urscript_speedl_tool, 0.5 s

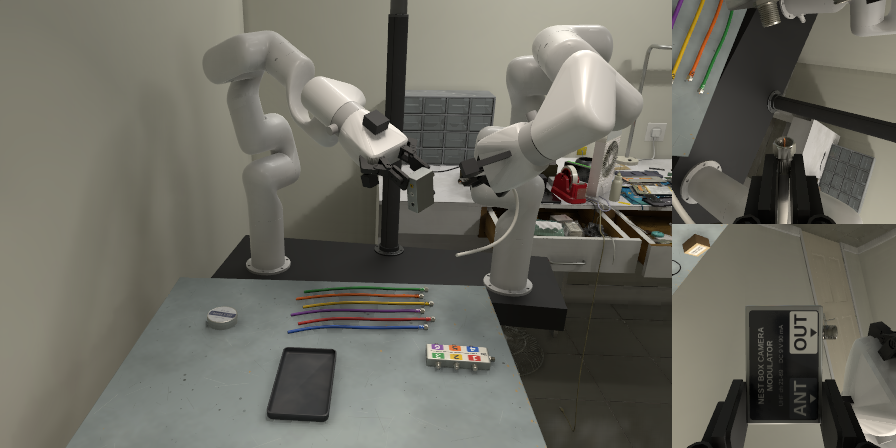R 132 304 985, 64 42 -64, 76 -21 62, 44. L 266 323 1018, -44 58 69, -30 -82 49, 7. Camera 665, 0 38 92, 100 0 0

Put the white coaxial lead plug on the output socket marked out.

speedl(in_tool([-0.009, 0.065, 0.017, 0.00, 0.00, 0.00]), a=5) # right
rq_move(157) # right
speedl(in_tool([0.023, 0.008, 0.000, -0.17, 0.00, -0.40]), a=5) # left
rq_move(255) # left
